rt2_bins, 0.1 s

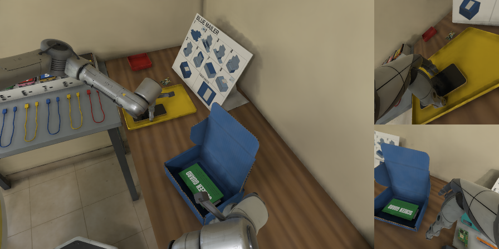R 600 -230 189, -1 42 -91, 100 0 -1, 74, tips 9 -10 133, 16 112 134, 7 47 80, -11 44 71. L 623 363 20, -3 2 -100, -15 -99 -2, 76, tips 11 -6 134, 25 -98 136, 6 -98 135, -11 -43 71. Base. Camera 372 -407 795, 34 59 -74, 86 -50 -1

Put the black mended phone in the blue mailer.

0 128 128 128 128 128 128 74 128 128 128 128 128 128 128 128 128 128 128 128 128 128 128 128 128 128 48 128 129 128 128 128 128 128 128 128 128 128 128 128 128 128
